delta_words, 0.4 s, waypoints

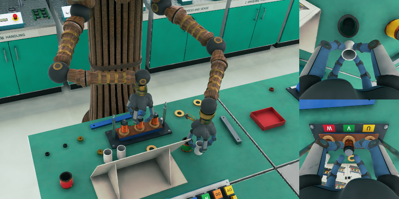R 24 1346 1401, 0 100 0, 92 0 -38, 52, tips 0 -36 178, 36 0 179, 0 36 179, -36 0 178. L 350 1395 1258, 0 100 0, -11 0 99, 41, tips 0 31 178, 31 0 178, 0 -30 178, -30 0 178. Base. Camera 1478, 4 65 76, 100 -6 0

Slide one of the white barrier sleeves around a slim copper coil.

R left 5 up 34 near 27 tipaway 0 open 7t500496501i503500500m500504500r497500501 L left 39 up 86 away 17 cw 7 close 15t500493497i487500495m500512495r512500494 B501501500
